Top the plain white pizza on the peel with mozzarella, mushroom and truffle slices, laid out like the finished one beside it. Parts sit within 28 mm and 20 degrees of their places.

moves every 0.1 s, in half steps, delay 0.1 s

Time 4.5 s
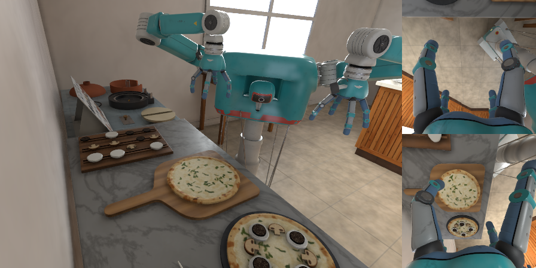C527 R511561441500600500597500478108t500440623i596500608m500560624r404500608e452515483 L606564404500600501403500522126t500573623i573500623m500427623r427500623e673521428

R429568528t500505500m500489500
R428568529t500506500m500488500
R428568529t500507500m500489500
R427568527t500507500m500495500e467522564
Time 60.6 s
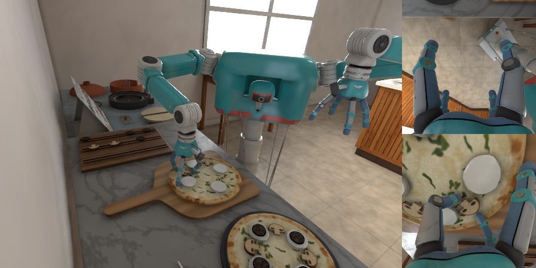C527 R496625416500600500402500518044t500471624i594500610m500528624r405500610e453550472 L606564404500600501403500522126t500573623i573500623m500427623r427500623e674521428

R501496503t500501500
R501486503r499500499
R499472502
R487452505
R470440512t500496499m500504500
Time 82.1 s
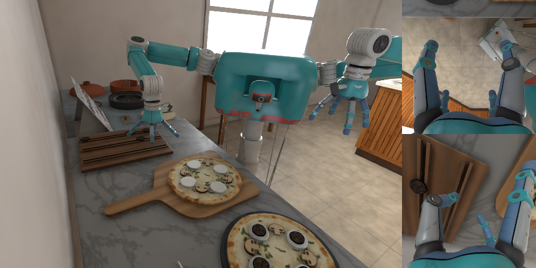C527 R459612451500600499511499401050t500468624i596500609m500531623r404500608e432537513 L606564404500600501403500522126t500573623i573500623m500427623r427500623e673521428

R427498580502490501500
R433496574500490500500
R447496559500488500500
R463498540500488500500
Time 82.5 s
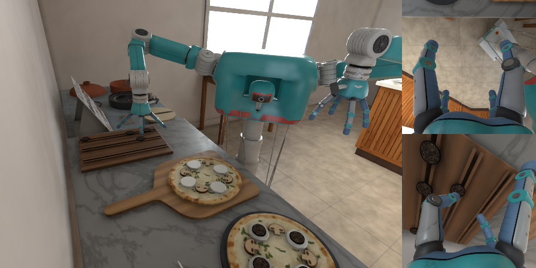C527 R444612468500600500519500402050t500468624i596500609m500531623r404500608e432530533 L606564404500600501403500522126t500573623i573500623m500427623r427500623e673521428

R481498522500492500500
R490498511
hold
hold
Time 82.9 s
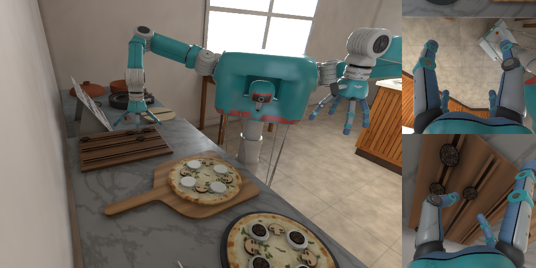C527 R440612472500600500524500403050t500468624i596500609m500531623r404500608e433528538 L606564404500600501403500522126t500573623i573500623m500427623r427500623e673521428

hold
R503522504
R506548505
R505558507
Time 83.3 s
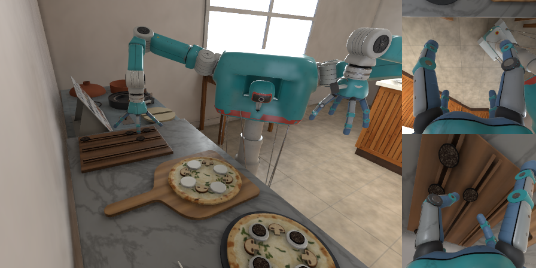C527 R440616472500600500524500403050t500468624i596500609m500531623r404500608e433528538 L606564404500600501403500522126t500573623i573500623m500427623r427500623e674521428

R503550504
R501532503
R501518503
hold
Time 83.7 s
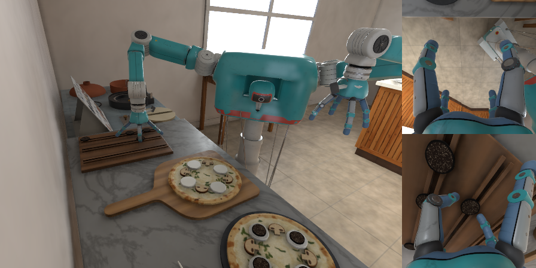C527 R441625473500600500524500403050t500468624i596500609m500531623r404500608e431532535 L606564404500600501403500522126t500573623i573500623m500427623r427500623e674521428

R500500500
Rt500506500m500495500
Rt500513500m500488500
Rt500513500m500488500
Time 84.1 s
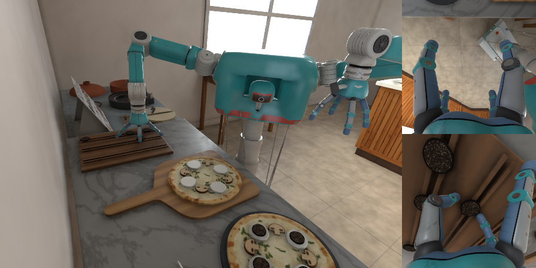C527 R441626473500600500524500403045t500471624i596500609m500529623r404500608e431533534 L606564404500600501403500522126t500573623i573500623m500427623r427500623e674521428

Rt500503499m500497499
R501498503t500501498i499500501m500496498r503500503
Ri498500502m500495497r504500503
R501498503502500501500t500506499i497500502m500492498r505500504
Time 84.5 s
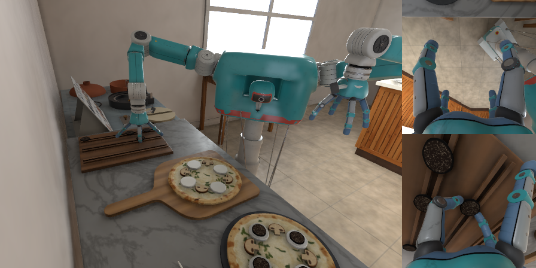C527 R441626473500600500524499403035t500477623i595500610m500525623r405500609e431533534 L606564404500600501403500522126t500573623i573500623m500427623r427500623e674521428

Rr504500503
Rt500505499i498500501r504500503
R499498502i496500503
hold
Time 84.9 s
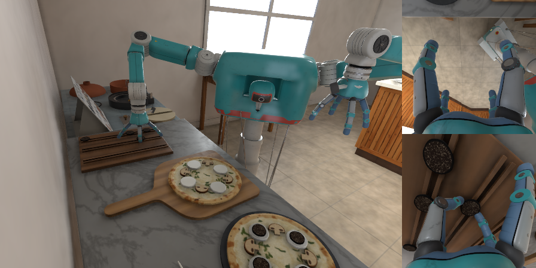C527 R441626473500600500524500403033t500479624i592500612m500525624r410500613e431533534 L606564404500600501403500522126t500573623i573500623m500427623r427500623e674521428

hold
hold
R499486502
R502472501
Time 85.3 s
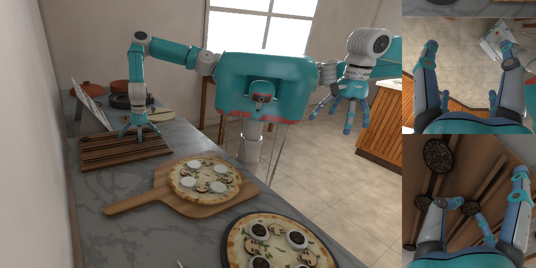C527 R441626473500600500524500403033t500479623i588500615m500525624r411500614e431533534 L606564404500600501403500522126t500573623i573500623m500427623r427500623e674521428

R510452494
R522438482
R545444462
R567460441e496508445
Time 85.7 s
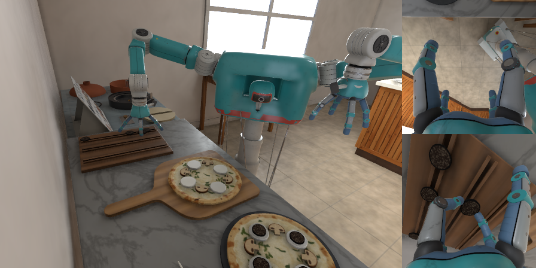C527 R444616470500600500524500403033t500478623i588500615m500524624r411500614e432530535 L606564404500600501403500522126t500573623i573500623m500427623r427500623e674521428

R578478431
R582490429
R583498429
R582498429
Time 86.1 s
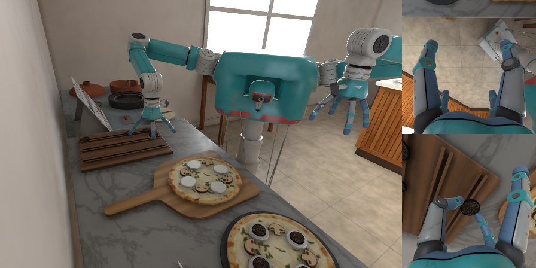C527 R461612455500600501524501403033t500478623i588500615m500524624r411500614e431534520 L606564404500600501403500522126t500573623i573500623m500427623r427500623e674521428

R582498429498500499500
R582498429e531516404
R582498429e541514402
R583496429
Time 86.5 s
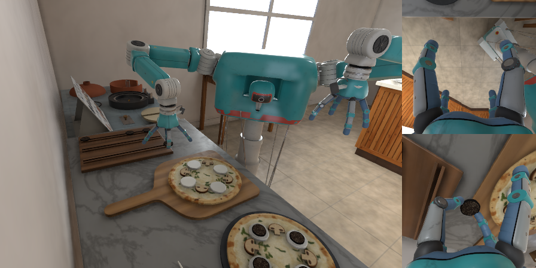C527 R478612439500600500524500403033t500478623i588500615m500524624r411500614e436540499 L606564404500600501403500522126t500573623i573500623m500427623r427500623e674521428

R583496431
R582496429
R582498429
R583496429
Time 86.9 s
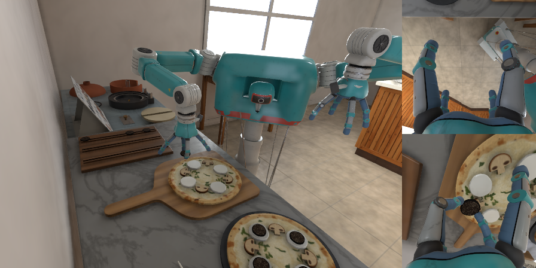C527 R496612423500600500524500403033t500478623i588500615m500524624r411500614e447544479 L606564404500600500403500522126t500573623i573500623m500427623r427500623e673522428

R583496431
R581498430
R580504432
R574508436e588512452
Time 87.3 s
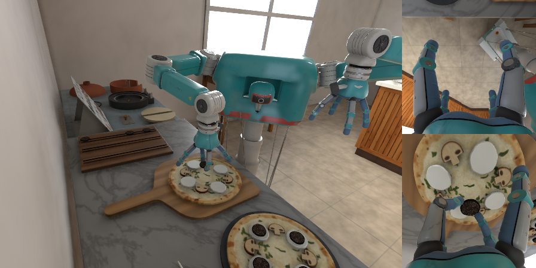C527 R514612407500600500524501403033t500478623i588500615m500524624r411500614e464547463 L606564404500600501403500522126t500573623i573500623m500427623r427500623e673522428

R553518455e569512467
R529524476
R511520492
R501508498
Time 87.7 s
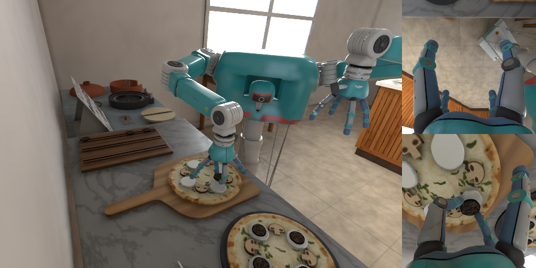C527 R524617399500600500524500403033t500478623i588500615m500524624r411500614e479550455 L606564404500600501403499522126t500573623i573500623m500427623r427500623e674521428

R499502502
hold
hold
hold
R499510497
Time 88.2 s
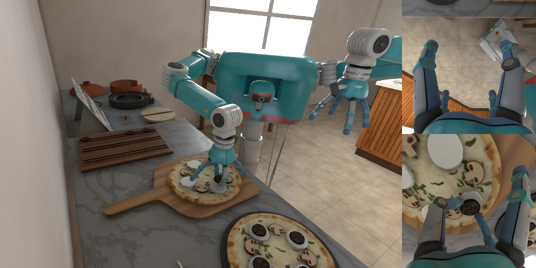C527 R524618399500600500524500403033t500478623i588500615m500524624r411500614e479551455 L606564404500600501403500522126t500573623i573500623m500427623r427500623e674521428

R498524495
R497522496
R499512497t500502499m500494498
R500504500t500501500m500498500
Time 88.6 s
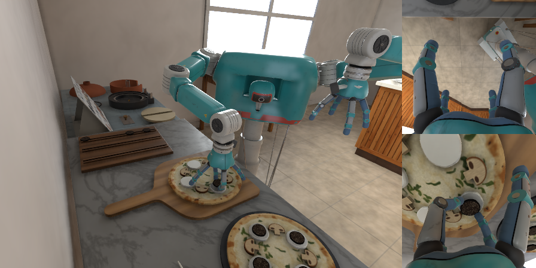C527 R524622398500600500524500403033t500478623i588500615m500524624r411500614e480554455 L606564404500600501403500522126t500573623i573500623m500427623r427500623e674521428

Rt500499500m500501500
Rt500498500m500503500
Rt500497500m500504500
Rt500496500m500505500
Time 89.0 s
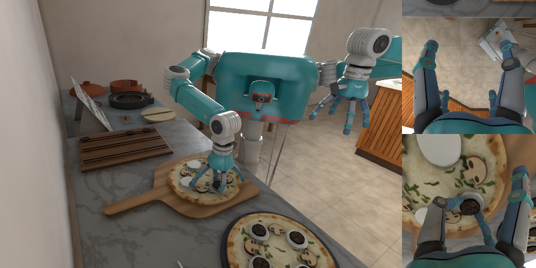C527 R524623397500600500524500403036t500476624i588500615m500525624r411500614e481554455 L606564404500600501403500522126t500573623i573500623m500427623r427500623e674521428

Rt500495500i504500497m500506500r496500497
Rt500496499i506500496r495500496
Ri506500495m500501499r494500495
Ri505500496m500499499
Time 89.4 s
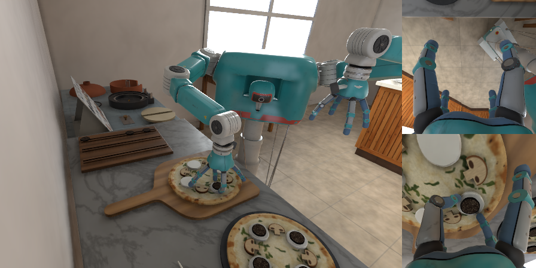C527 R524623397500600500524500403046t500471624i591500613m500531624r409500613e481554455 L606564404500600501403500522126t500573623i573500623m500427623r427500623e674521428

Rr497500498
Rm500499500
R502494501r499500499
R501484503
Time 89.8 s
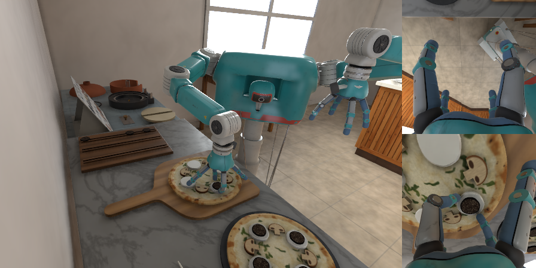C527 R524623397500600500524500403046t500470623i596500609m500530623r404500609e481554455 L606564404500600501403500522126t500573623i573500623m500427623r427500623e674521428

R497472505
R487458518r497500497
R474450534t500498500m500502500r497500497
R455458556
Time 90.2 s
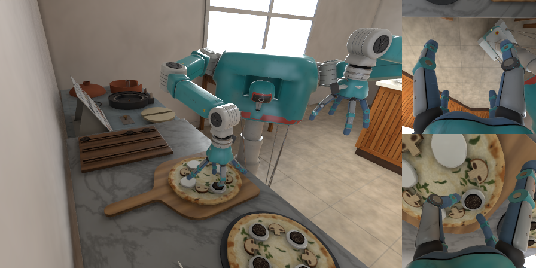C527 R522616400500600500524500403046t500470623i596500609m500529623r406500611e478551456 L606564404500600501403500522126t500573623i573500623m500427623r427500623e674521428

R440474573r497500497e415476546
R431490582500502500500e412476557
R433496583
R433496583503502499500
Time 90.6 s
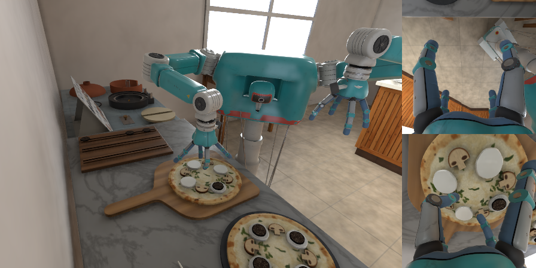C527 R509612415500600499523499403050t500468623i596500609m500531623r407500611e461546465 L606564404500600501403500522126t500573623i573500623m500427623r427500623e673521428

R432500585503502499500
R433498583500504500500
R433498583
R433496583502502501500
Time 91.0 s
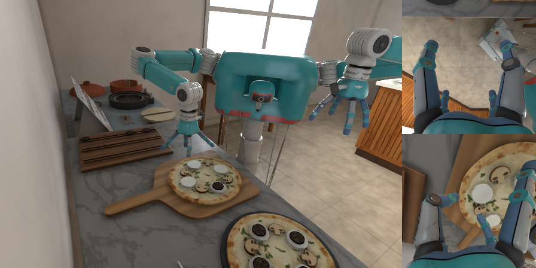C527 R494612433500600499521499402050t500468623i596500609m500531623r407500611e445543482 L606564404500600501403500522126t500573623i573500623m500427623r427500623e674521428

R433496583502502501500
R433498583
R433498583500502500500
R433498583500504500500
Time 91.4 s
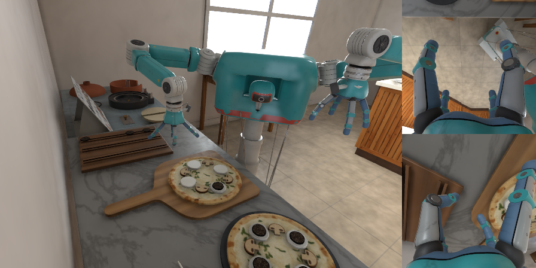C527 R479612451500600500520500402050t500468623i596500609m500531623r407500611e434539502 L606564404500600501403500522126t500573623i573500623m500427623r427500623e674521428

R433498583
R433498583502502501500
R433498583
R431498582500502500500
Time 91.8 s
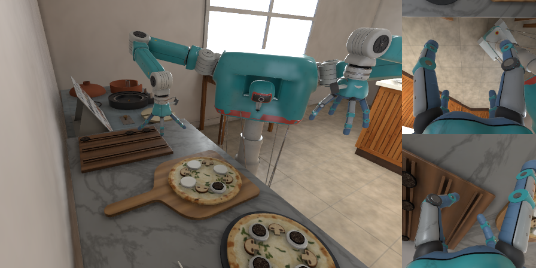C527 R464612469500600500518500402050t500468623i596500609m500531623r407500611e431532526 L606564404500600501403500522126t500573623i573500623m500427623r427500623e674521428

R432496580500504500500
R434496581
R437498578500502500500
R450498562500502500500e528478561
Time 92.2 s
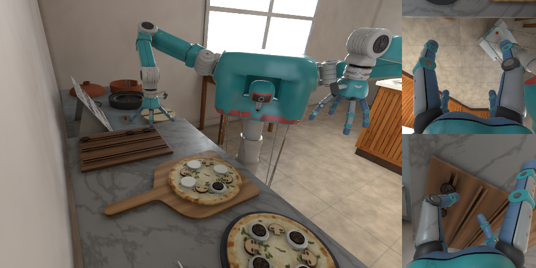C527 R450612486500600500516500401050t500468623i596500609m500531623r407500611e436523547 L606564404500600501403500522126t500573623i573500623m500427623r427500623e673521428

R466498543500502500500
R481496522
R491496509
R498498504
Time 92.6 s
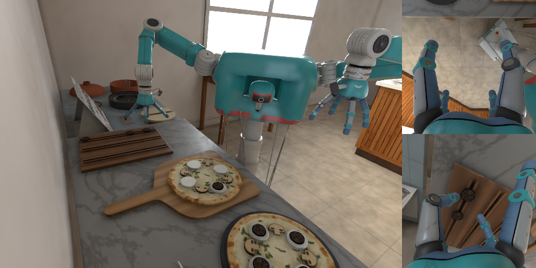C527 R443612494500600500515500401050t500468623i596500609m500531623r407500611e441519556 L606564404500600501403500522126t500573623i573500623m500427623r427500623e673521428

hold
hold
hold
R497526501
R496552500
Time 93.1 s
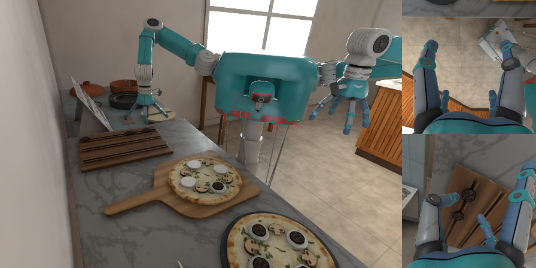C527 R443612494500600500515500401050t500468623i596500609m500531623r407500611e441519557 L606564404500600501403500522126t500573623i573500623m500427623r427500623e673521428

R497560501
R499552502
R499534502
R499516502
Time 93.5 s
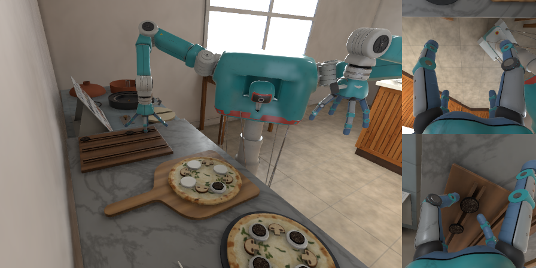C527 R442625495500600500515500401050t500468623i596500609m500531623r407500611e437523551 L606564404500600501403500522126t500573623i573500623m500427623r427500623e673521428

R500506500
hold
hold
R501496503t500504500m500496500r497500497
Rt500512500m500488500
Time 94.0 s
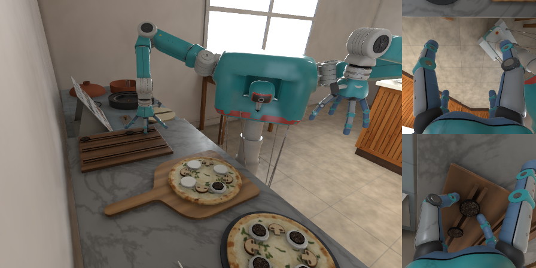C527 R442627494500600500515500401050t500468623i596500609m500531623r407500611e436524549 L606564404500600501403500522126t500573623i573500623m500427623r427500623e673521428

hold
Rt500509500m500491500
Rt500501499i499500501m500496498r498500498
Ri498500502r499500499
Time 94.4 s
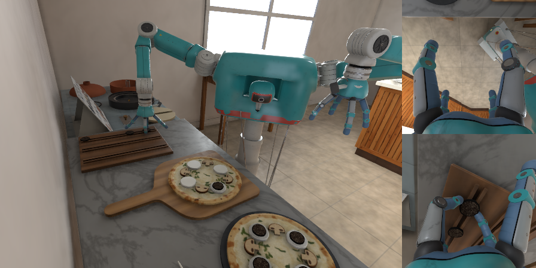C527 R442626495500600500515500401034t500477624i596500609m500524624r407500611e436524549 L606564404500600501403500522126t500573623i573500623m500427623r427500623e673521428

Rt500501498i497500503r499500500
Rt500505498m500495498
Ri497500502m500496499r500500499
Rr501500501
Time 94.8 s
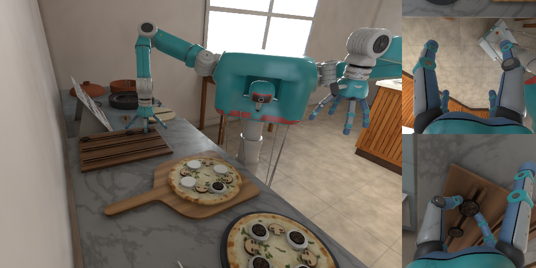C527 R442626495500600500515500401034t500476623i594500611m500523623r408500612e436524549 L606564404500600501403500522126t500573623i573500623m500427623r427500623e673521428

Rt500504499i498500501m500495499r504500503
R500496500i497500502
R500486500r502500501
R502472501r501500501
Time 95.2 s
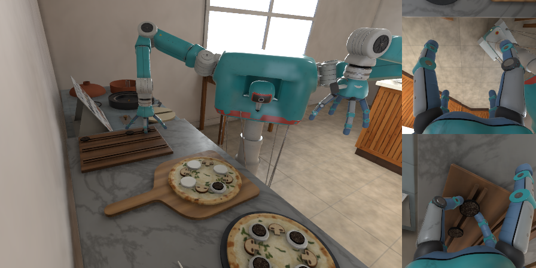C527 R442626495500600500515500401033t500477623i591500613m500524623r410500614e436524549 L606564404500600501403500522126t500573623i573500623m500427623r427500623e673521428

R507452495500502500500
R516438481
R532444453i499500501r500500499
R551460427r498500498
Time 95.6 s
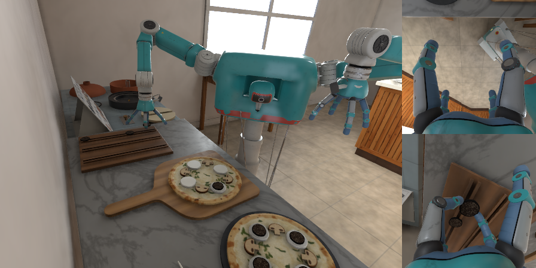C527 R444617493500600500514500401033t500477623i589500614m500524623r411500615e438521552 L606564404500600501403500522126t500573623i573500623m500427623r427500623e673521428

R562480414r499500499
R568494415r501500500
R574498421
R579498425e489534395
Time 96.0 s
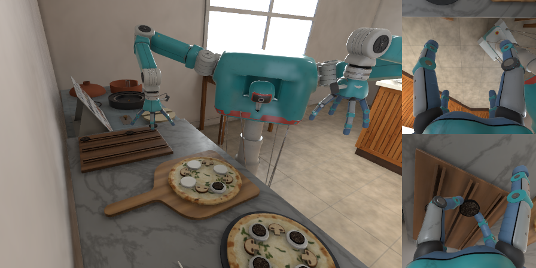C527 R456612475500600500514500401033t500477623i588500615m500524623r411500614e433528538 L606564404500600501403500522126t500573623i573500623m500427623r427500623e673521428

R585498430
R588498434
R591498437
R590496439
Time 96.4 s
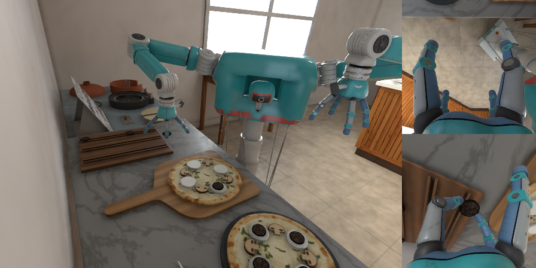C527 R474612460500600500514500401033t500477623i588500615m500524623r412500615e432535514 L606564404500600501403500522126t500573623i573500623m500427623r427500623e673521428

R590496439
R592498440
R592498440
R592498440e562514405
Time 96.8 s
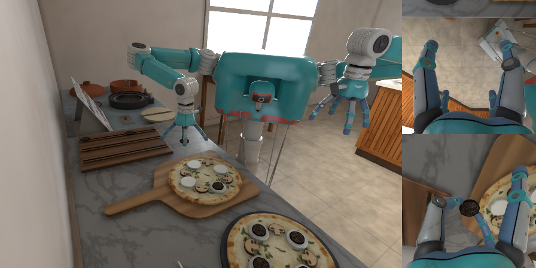C527 R494612446500600500514500401033t500477623i588500615m500524623r412500614e439542491 L606564404500600501403500522126t500573623i573500623m500427623r427500623e673521428

R592498440e571508410
R592498440
R588502443
R580506446
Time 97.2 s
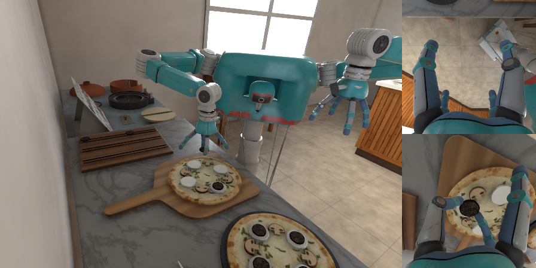C527 R514612432500600500514500401033t500477623i588500615m500524623r412500614e454545471 L606564404500600501403500522126t500573623i573500623m500427623r427500623e673522428

R557516461
R533522478
R515518492
R504508500
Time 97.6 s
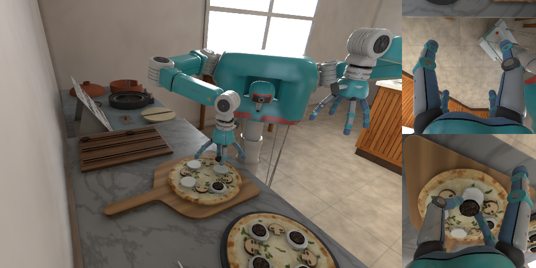C527 R527616423500600500514500401033t500477623i588500615m500524623r412500614e466549462 L606564404500600501403500522126t500573623i573500623m500427623r427500623e673521428

hold
hold
hold
R500512500
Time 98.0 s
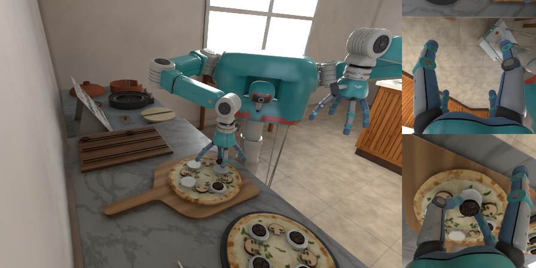C527 R528617423500600500514500401033t500477623i588500615m500524623r412500614e467550461 L606564404500600501403500522126t500573623i573500623m500427623r427500623e673521428

R501526498
R502524501
R502512501t500502500m500496499
R502504501t500501500m500498500
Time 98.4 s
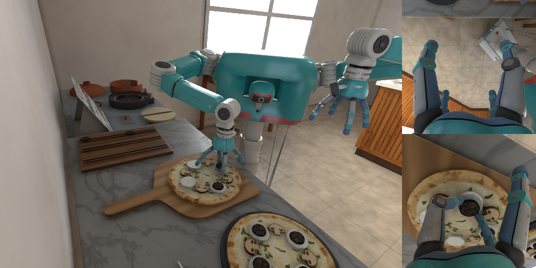C527 R528622423500600500514500401033t500477623i588500615m500524623r412500614e467552461 L606564404500600501403500522126t500573623i573500623m500427623r427500623e673521428

Rt500499500m500501500
R499498502t500498500m500502500
Rt500497500m500504500
Rt500496500m500505500
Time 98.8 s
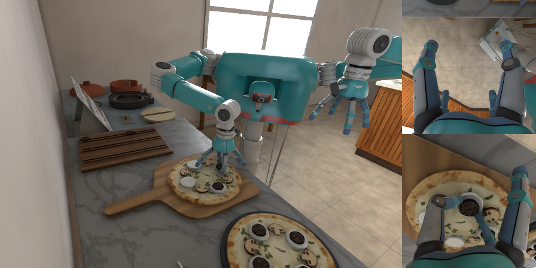C527 R528623423500600500514500401037t500475624i588500615m500525623r412500614e467553461 L606564404500600501403500522126t500573623i573500623m500427623r427500623e673521428

Ri504500497m500505500r496500497
Ri506500495m500505500r494500496
Rt500499500i506500495m500502500r493500495
Ri505500496
